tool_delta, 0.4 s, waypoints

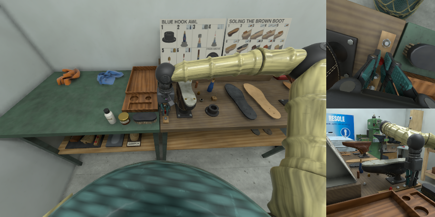R 12 470 400, 0 100 -1, -100 0 -4, 12. Camera 501, 0 75 66, 100 0 0

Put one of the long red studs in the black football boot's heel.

R503488395500499460488
